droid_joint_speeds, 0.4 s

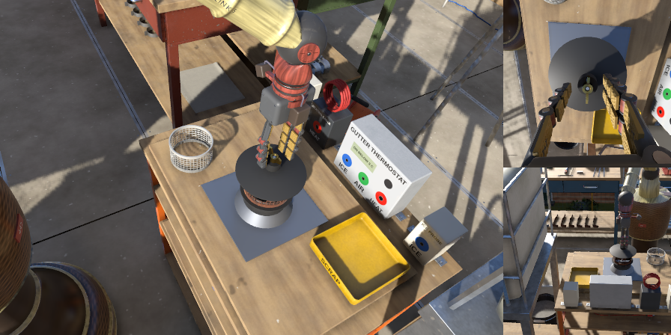R joints 1 43 10 71 0 56 67, 760 -11 976, 0 -1 -100, 93 38 0, 54. Torso joints 255. Camera 527 -495 1580, 22 59 -78, 97 -24 10

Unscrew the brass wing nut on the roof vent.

[0.00, 0.00, 0.00, 0.00, 0.00, 0.01, 0.01, 0.89, 0.000]
